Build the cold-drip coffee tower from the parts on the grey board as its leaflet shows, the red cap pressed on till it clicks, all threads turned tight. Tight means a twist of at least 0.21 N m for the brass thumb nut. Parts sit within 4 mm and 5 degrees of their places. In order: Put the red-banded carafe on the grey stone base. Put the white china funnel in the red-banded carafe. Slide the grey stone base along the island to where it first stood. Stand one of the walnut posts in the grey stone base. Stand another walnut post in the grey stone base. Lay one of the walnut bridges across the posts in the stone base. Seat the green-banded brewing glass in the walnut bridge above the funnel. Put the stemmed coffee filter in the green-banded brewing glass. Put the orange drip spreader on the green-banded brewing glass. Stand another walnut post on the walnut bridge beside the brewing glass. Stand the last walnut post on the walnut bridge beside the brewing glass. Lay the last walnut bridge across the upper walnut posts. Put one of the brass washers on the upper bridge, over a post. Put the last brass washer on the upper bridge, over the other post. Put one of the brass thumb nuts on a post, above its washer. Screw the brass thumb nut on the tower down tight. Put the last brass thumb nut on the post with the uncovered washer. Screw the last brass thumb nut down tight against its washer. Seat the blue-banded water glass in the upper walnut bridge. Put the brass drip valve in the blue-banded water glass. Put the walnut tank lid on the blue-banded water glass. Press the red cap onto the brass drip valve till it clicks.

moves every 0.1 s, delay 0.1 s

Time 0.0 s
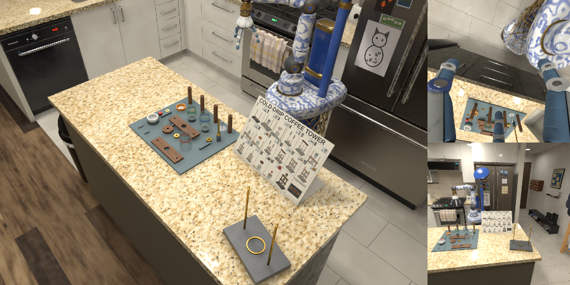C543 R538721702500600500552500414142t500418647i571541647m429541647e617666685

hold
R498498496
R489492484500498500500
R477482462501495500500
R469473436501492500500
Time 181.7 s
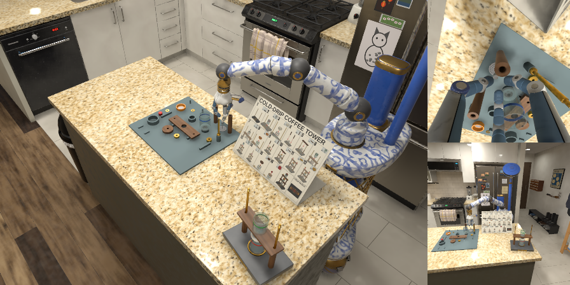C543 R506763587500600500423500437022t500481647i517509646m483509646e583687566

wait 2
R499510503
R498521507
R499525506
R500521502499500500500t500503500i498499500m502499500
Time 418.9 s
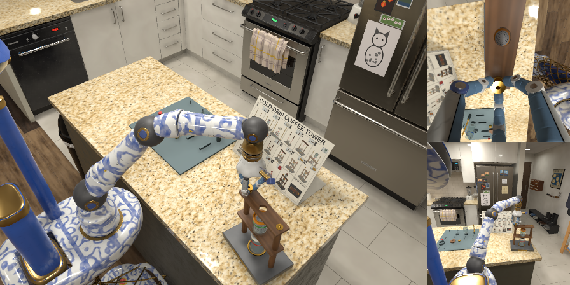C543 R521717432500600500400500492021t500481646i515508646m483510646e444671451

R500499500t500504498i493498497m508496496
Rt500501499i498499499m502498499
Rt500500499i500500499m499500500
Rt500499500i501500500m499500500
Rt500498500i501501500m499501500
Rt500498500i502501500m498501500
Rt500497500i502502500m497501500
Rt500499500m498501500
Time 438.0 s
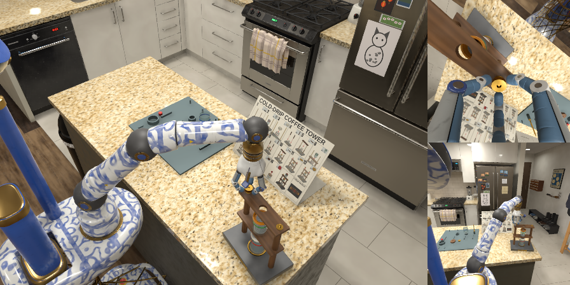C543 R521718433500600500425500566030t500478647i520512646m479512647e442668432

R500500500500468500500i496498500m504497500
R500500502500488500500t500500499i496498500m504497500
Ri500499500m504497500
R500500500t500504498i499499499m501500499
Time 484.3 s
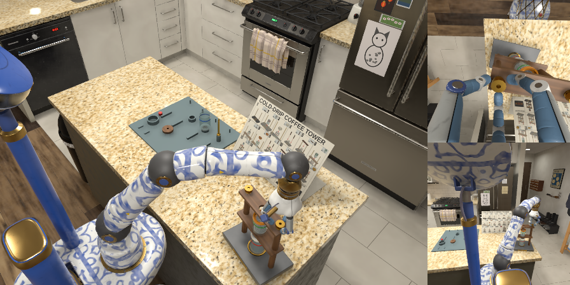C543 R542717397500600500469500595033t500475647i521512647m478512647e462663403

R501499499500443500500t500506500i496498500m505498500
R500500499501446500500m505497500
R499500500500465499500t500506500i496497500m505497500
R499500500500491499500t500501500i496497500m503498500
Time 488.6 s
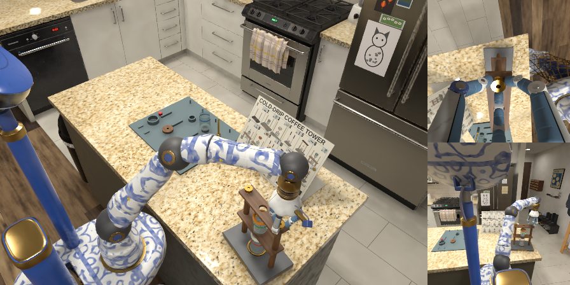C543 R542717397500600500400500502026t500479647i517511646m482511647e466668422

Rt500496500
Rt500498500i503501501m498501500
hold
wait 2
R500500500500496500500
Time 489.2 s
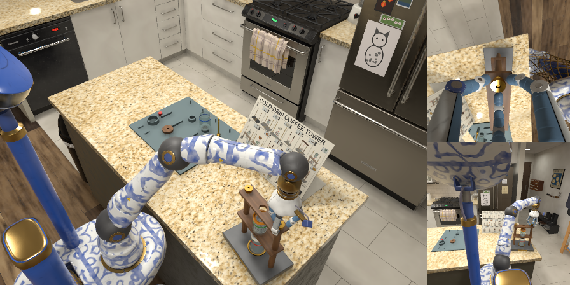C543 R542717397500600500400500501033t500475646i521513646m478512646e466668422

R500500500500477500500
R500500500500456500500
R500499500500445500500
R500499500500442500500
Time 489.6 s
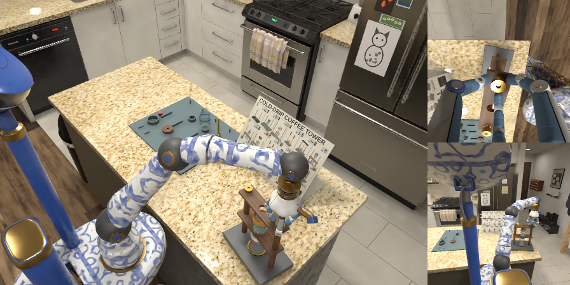C543 R542718397499600500405499470033t500475646i521513646m479512646e465667421

R500500500500442500500
R500500500501442500500
R500499500501442500500
R500499500501442500500
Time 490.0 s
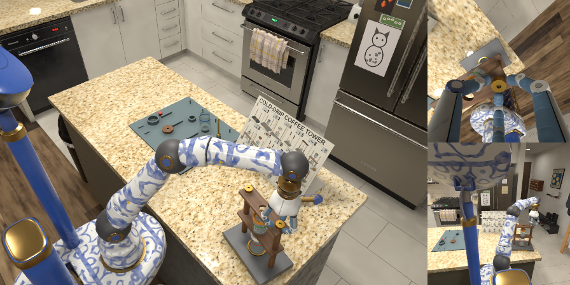C543 R542717397499600499459499409033t500475646i521513646m479512646e464666417

R500500500500442500500
R500500500501442499500
R500500500501442500500
R499500500500442500500
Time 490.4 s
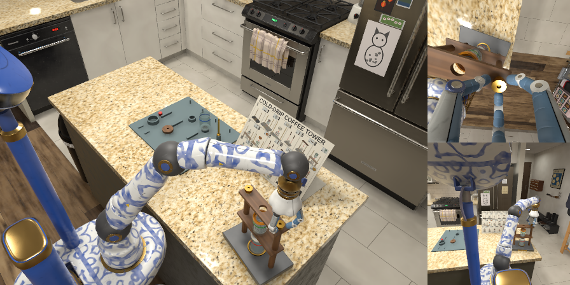C543 R542717397500600500540500409033t500475646i521513646m479512646e463664414

R500500500500442500500
R500499500501443500500
R500499500501443500500
R500500500500443500500
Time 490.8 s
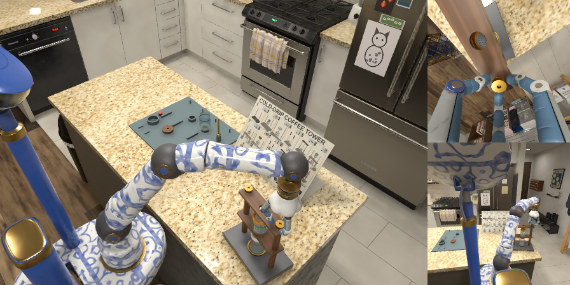C543 R542717397500600500595500469033t500475646i521513646m479512646e463664410

R499500501500442500500
R500500500500442500500
R500500499501442500500
R500500500501442500500
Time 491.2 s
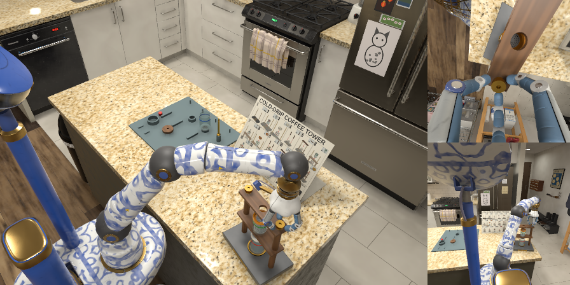C543 R542717397499600500591501540033t500475646i521513646m479512646e462663407

R500499500500442500500
R500499501500442499500
R500500500500442500500
R500500500500442500500
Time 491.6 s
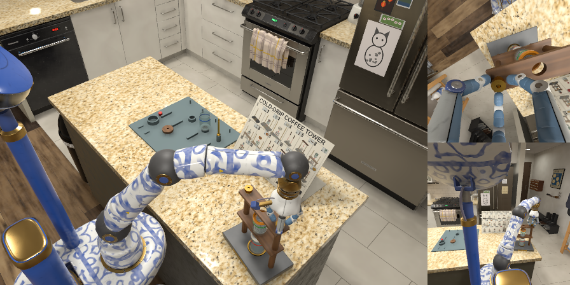C543 R542717397499600500531501595033t500475646i521513646m479512646e462663404

R500500500501443500500
R499500500501443500500t500502500i498499500m502499500e499499497
R499500500500442499500t500504500i496498500m504498500
R500500501500446499500t500504500
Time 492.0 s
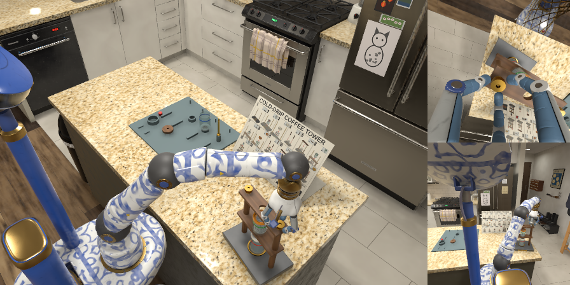C543 R542717397499600500450499587033t500475646i521513646m479512646e462663402

R500499500500466500500t500504500i496497500m504498500
R501499500500491500500t500499500i496497500m504498500
R500500500500521500500t500499500i496497500m504498500
R500500500500544500500t500502499i499499499m501499499
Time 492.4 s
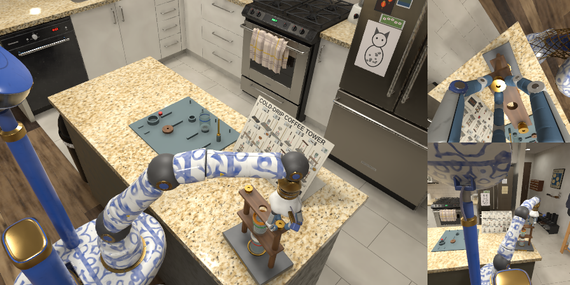C543 R542717397499600500410500543025t500478647i517510647m483510647e462663401

R500501500500556500500t500507498i493497497m506496497
R501500500500558500500t500511496i487494493m511492493
R500500500500558500500t500512495i485492492m514490492
R500500500499558501500
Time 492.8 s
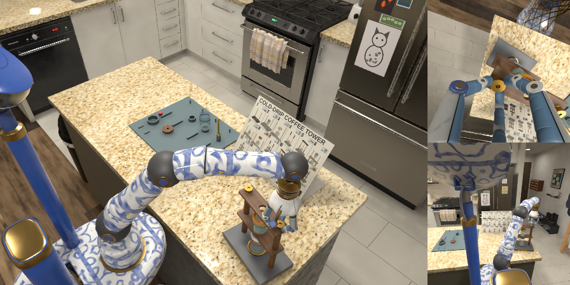C543 R542717397500600500460500592022t500480646i516509646m485511646e461663403

R500499500499558501500
R500499500500558500500
R499500499500558500500t500511495
R499500499500558500500
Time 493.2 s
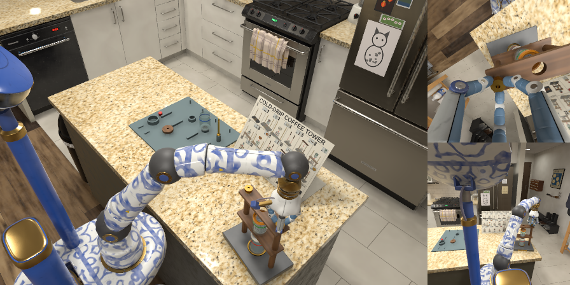C543 R542718397500600500542500591021t500480646i515509646m485511646e462663406

R499499499500558500500
R499499499500558500500
R499500499500558501500
R499500500500558501500
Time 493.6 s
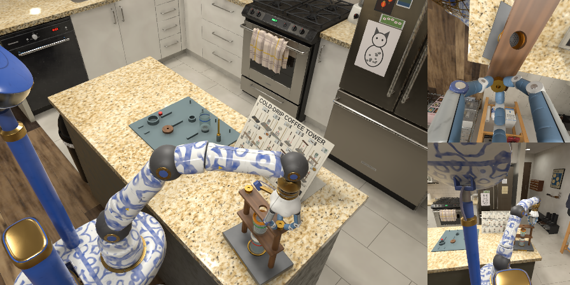C543 R542718397500600500596500529021t500481646i515509646m485511646e462663409

R499499500500558501500
R499499500499558500500
R498500500499558500500
R498500500500558500500
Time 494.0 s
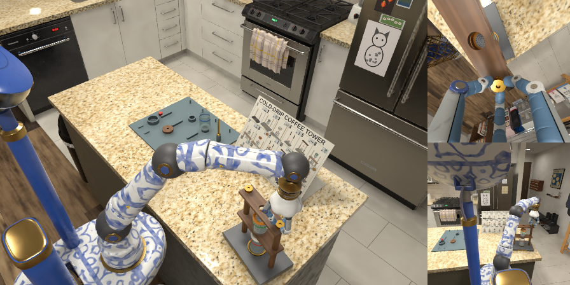C543 R542718397500600500586500448021t500481646i515509646m485511646e463664412

R499500500500558500500
R499499500500558500500m511489493
R499499500500558501500
R499500500500558501500
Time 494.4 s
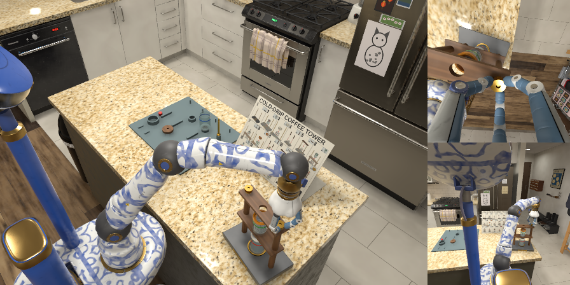C543 R542718397500600500519500402021t500481646i516509646m486511646e463664415

R499500501500557500500
R499500501499557500500
R500500501499558500500
R500499500500558500500
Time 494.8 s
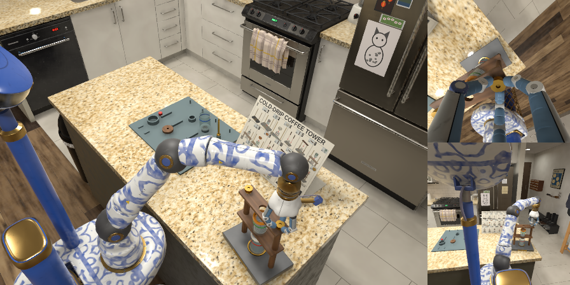C543 R542718397500600500440500420021t500480646i515509646m486511646e464666419

R500500500500558500500
R500500500500554500500
R500499500499535500500
hold
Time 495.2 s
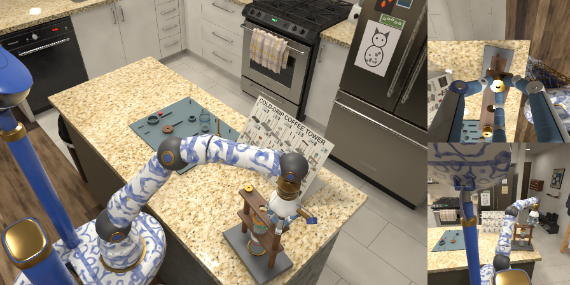C543 R542718397500600500400500490021t500481646i515509646m485511646e465667422

Rt500510496i490493494m510491494
Rt500508497i492494496m507492496
Rt500506498i494496497m506494497
Rt500502499i498499499m502498499
Rt500500499i500501500m500500499
Rt500499500i501501500m499501500
Rt500498500i501501500m499501500
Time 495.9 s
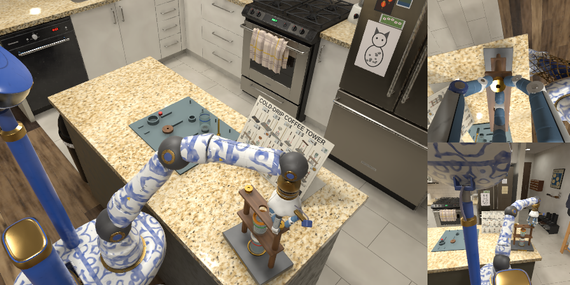C543 R542718397500600499400500502024t500479646i516510646m484512646e466667423

Rt500498500i502501500m498501500
Rt500497500i502501500
Rt500499500
Rt500499500i503501500m498500500
Rm497500500
Rt500499500
R501500500
R501500500501497500500i501501500
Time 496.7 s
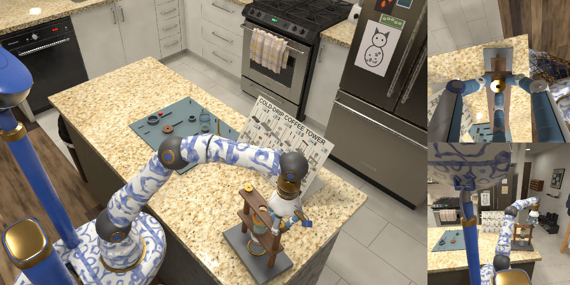C543 R542718397500600499400500502032t500476646i520512646m480513646e466668423

R501500500501477500500
R500499501500455500500
R500499500500443500500
R500499500500442500500
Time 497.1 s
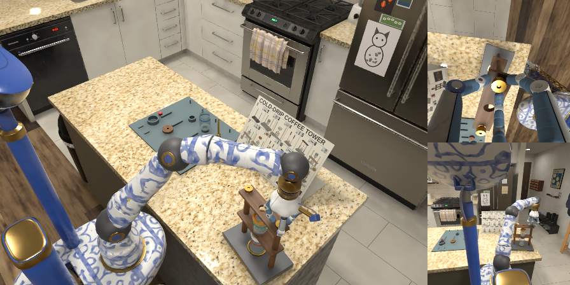C543 R542718397499600500408499460033t500475646i521512646m479513646e466667421

R500500500500442500500
R500500501501441500500
R500499500501441500500
R500499500501442500500
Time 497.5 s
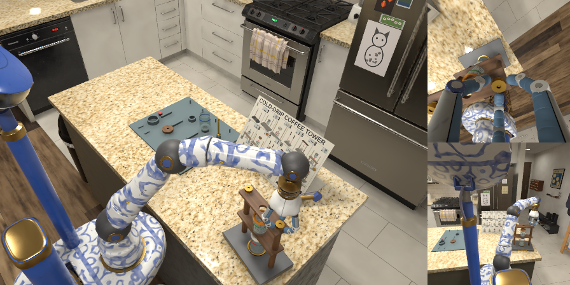C543 R542718397499600500460499408033t500475646i521513646m479513646e465666417

R499500500500442500500
R500500500500442500500
R500500500501441500500
R500500500501441500500
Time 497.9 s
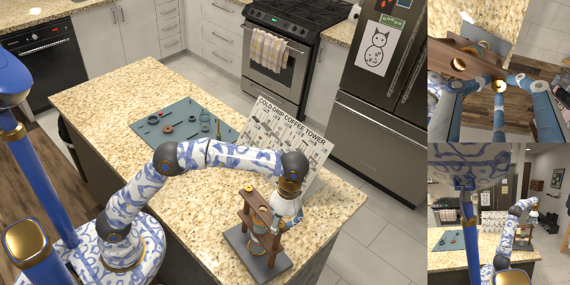C543 R542718397499600499542500409033t500475646i521513646m479513646e464664414

R500500500501441500500
R500500500501442500500
R500499500500442500500
R499499500500442499500
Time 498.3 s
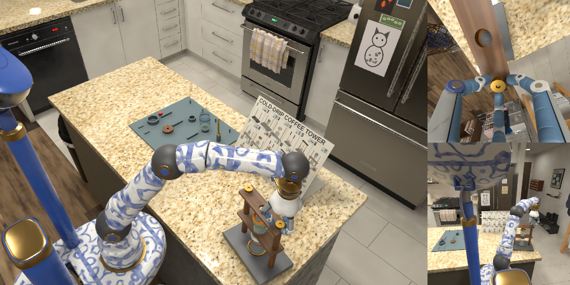C543 R542718397499600500598501482033t500475646i521513646m479513646e463664410

R499500501501441500500
R500500500500441500500
R501500500500441500500
R500500500500442500500
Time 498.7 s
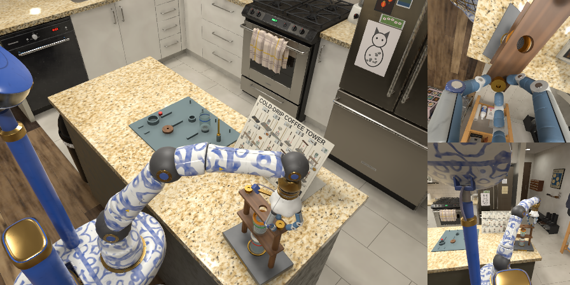C543 R542718397500600500578501563033t500475646i521513646m479513646e462663407

R500500500500442500500
R500500500501442500500
R500499500501441500500
R500500500500441500500t500502500i498499500m501498500
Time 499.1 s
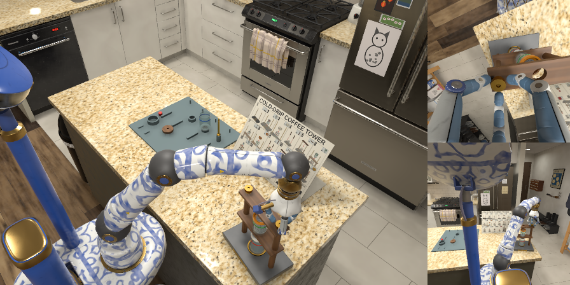C543 R542718397499600500505500600033t500475646i521513646m479513646e462663404

R500500501500441499500t500504500i496497500m503497500
R500500500500446499500
R499499500500466500500t500504500i496497500m504498500
R500500500500487500500t500504500i496498500m504498500
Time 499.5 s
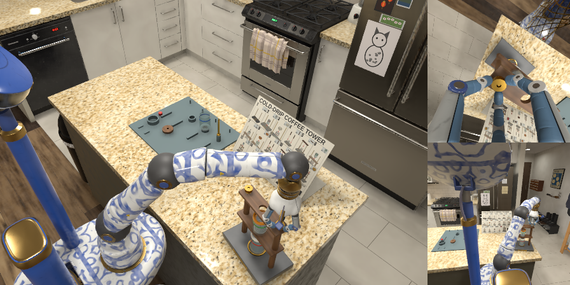C543 R542718397500600500437500578027t500479646i519511647m481511646e462663401

Rt500502500i499500500m504498500
R500500500500500500500t500501500i498499499m501500500
Rt500507497i490494495m509495496
Rt500512494i483490491m515491491
R500500500500504500500
R500500500500523500500
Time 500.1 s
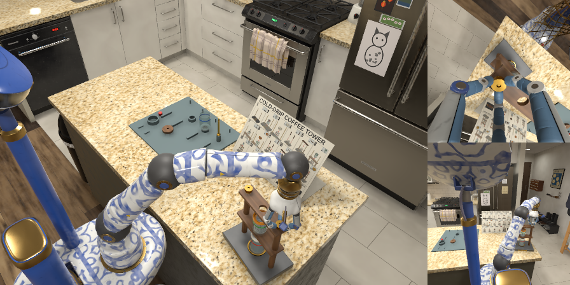C543 R542718397499600499429500570022t500481646i516510646m484509646e462663401

R500500500500544500500i485490492
R500500500500556500500t500512495i484490491m514491492
R500499500500558500500t500514494i482489490m516490491
R500499500500558500500t500515493i480488488m518489489
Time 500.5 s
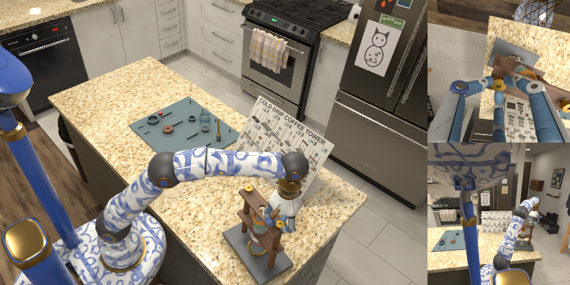C543 R542718397500600500474500597021t500481646i516509646m485509646e462663403

R500500500500558500500t500516492i479488487m519488488
R500500500500558501500
R500500500500556501500i480487488
R500500500500549500500
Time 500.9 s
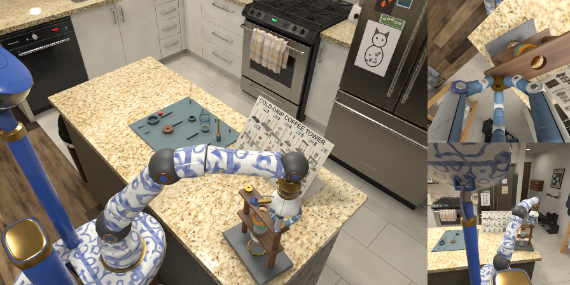C543 R542718397500600500555500584020t500481646i515510646m485509646e462663406

R499499500500543500500
R499499500500539500500
R500500500500538500500e501502509
R499499501499537500500
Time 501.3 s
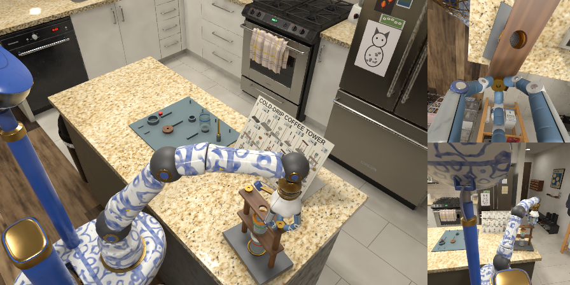C543 R542718397500600500592500540020t500481646i515509646m485509646e462663408

R500499501499537501500
R500500500500538500500
R499500500500538500500
R499500501500538500500
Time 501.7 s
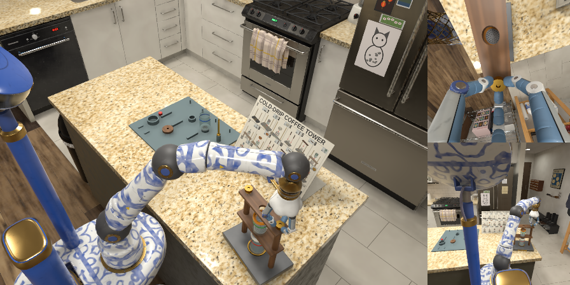C543 R542718397499600500598500479020t500481646i515509646m485509646e463664411

R500500501500538500500
R500500501500537500500
R500500501500537500500i481487488m518487489
R500500501500538500500
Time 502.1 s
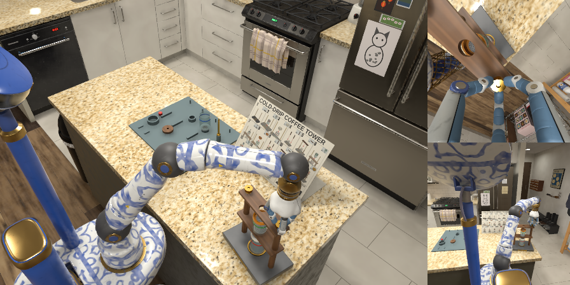C543 R542718397500600500572500431020t500481646i515509646m485509646e463664413

R500500501500538500500
R500500501500538501500
R501500501500538501500
R501500501499538500500
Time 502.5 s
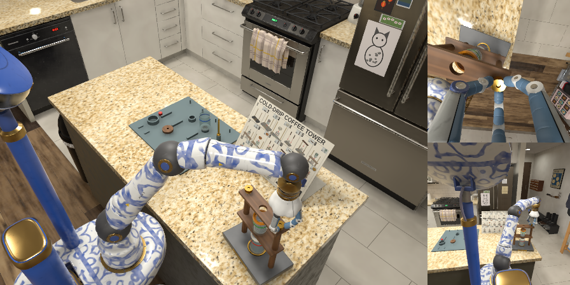C543 R542718397499600500526500403020t500481646i516509646m485509646e464665415

R501500501499537500500
R501500501500537500500
R501500501500538500500i481487488m518486488
R501500501500538500500
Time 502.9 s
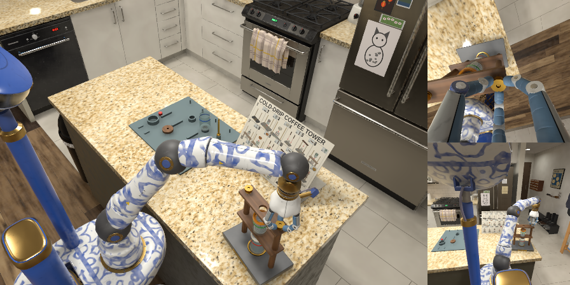C543 R542718397499600500472500404020t500481646i516508646m485510646e464666417

R501500500499538500500
R502500500499538500500t500516492i479489488m516484489
R502500499499537500500i477492488
R501500499500487500500
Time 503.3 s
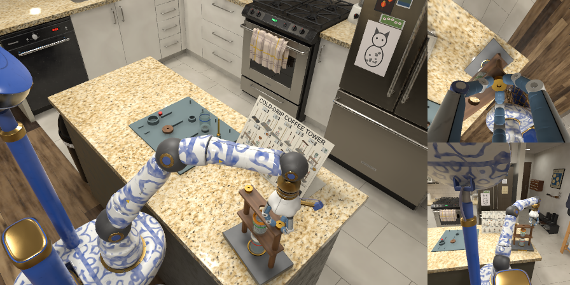C543 R542718398499600500426499433021t500481646i519506646m486510645e465666420

Ri475494487m514483489
R499500500
Ri478492488m518487488
hold
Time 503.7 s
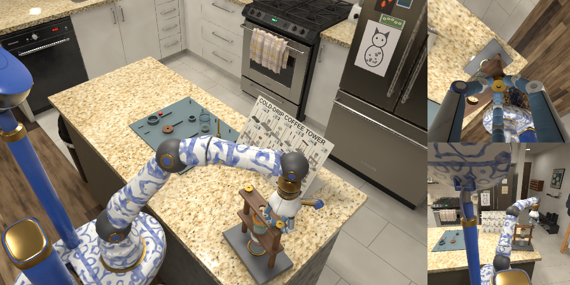C543 R542718397499600500434499425020t500481646i516507646m483507646e465666419

R499500500500506500500
R499500500500516500500
R499500500500524500500
R499500500500527500500
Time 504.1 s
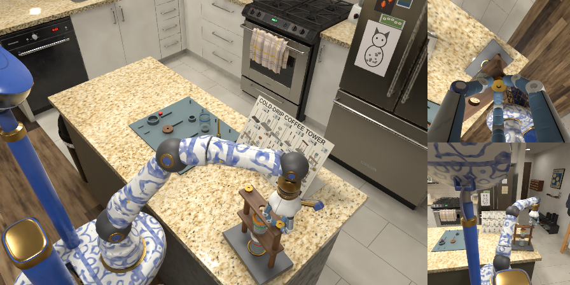C543 R542718397500600500427499432020t500481646i517507646m484508646e465666419

R499500500500528500500i476495488m516484488
R500500500500528500500
R500500500500528500500i475500488m514481488
R500500500500528500500i474502488m513479488
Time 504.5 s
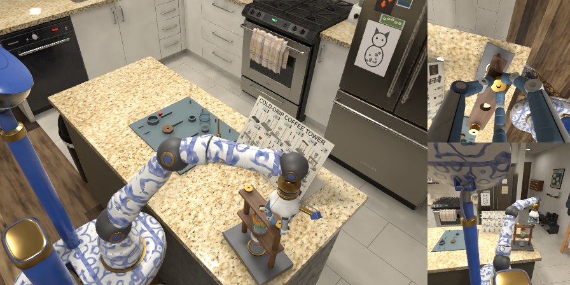C543 R542718397500600500407500464020t500482646i518502646m487512645e465667421

R499500500500525500500
R500500500500498500500i474505489m512476488
hold
hold
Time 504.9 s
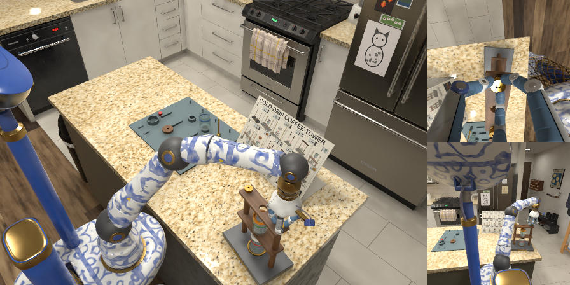C543 R542718397500600500401500487020t500482646i517503645m485511646e466668422

hold
Rt501516492i475504489m515478487
hold
R499500502500504500500
R499500502500509500500
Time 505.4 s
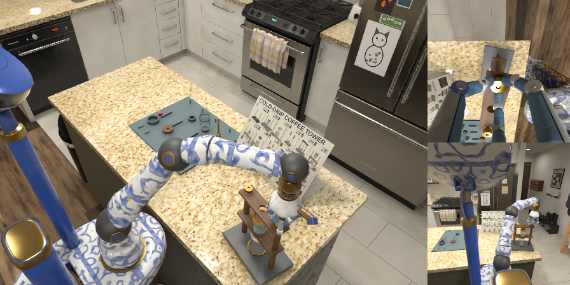C543 R542718397500600500402500482020t500482646i515505645m483510646e466668421

R499500502500509500500
hold
hold
R500500502500505500500
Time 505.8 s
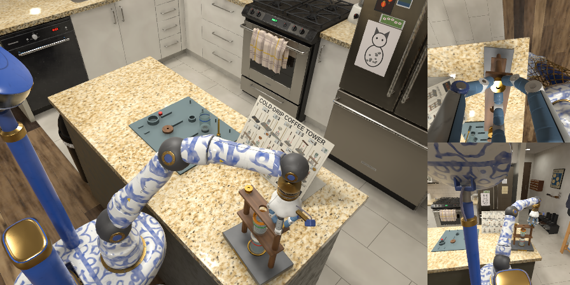C543 R542718397500600500400500491020t500482646i515505645m483509646e466668422

R500500502500508500500
R500500502500507500500
Ri476504489m516477486
hold
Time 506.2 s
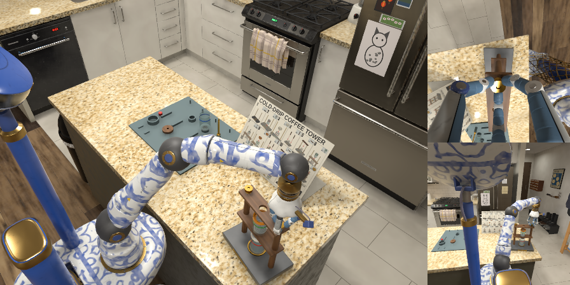C543 R542718397500600500400500499020t500482645i515506646m483509646e466668422

hold
R500500501
hold
hold
hold
R500500500500500500500
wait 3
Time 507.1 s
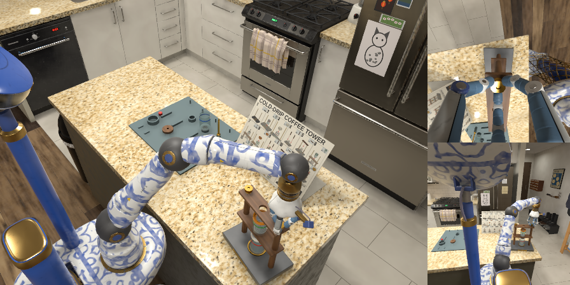C543 R542718397500600500400500498020t500482645i515507645m482509646e466668422

R500500502t500511495i484502493m514486491
Rt500503499i495501499m504495498
R499500502t500499500i500501500m499500500
Rt500499500i501501500m498500500
Rt500498500m498500500
R500500501500500500500t500498500i500502500m497501500
Rt500497500i501503500m497502500
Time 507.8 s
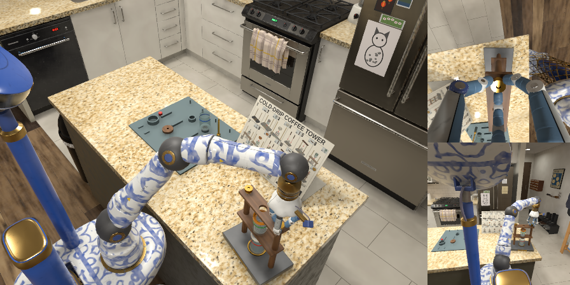C543 R542718397500600500400500498025t500480646i518507646m480510646e466668422

Ri501503499m498501500
Ri501503499
R500498500i502503499m499500500
R500490499t500498500i503503500m499501500
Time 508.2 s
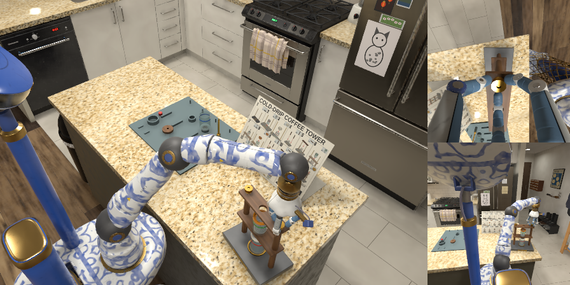C543 R542718397500600500400500498030t500477646i519509646m478511646e466668422

R500483500500499500500t500496500i504503501m498502500
R501483505500494500500t500490500i508505501m494505500
R502487513500487500500t500486500i512507501m489508500
R504490525501477499500t500483500i515509500m485509500
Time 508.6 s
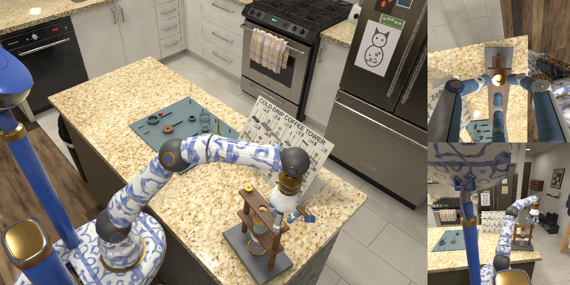C543 R542713398500600500400500495038t500473646i523513646m476513646e466668421

R504491536501469499500i512507500
R504493544501462498500m493504500
R504495548501457498500i503502500
R502498547501455498500
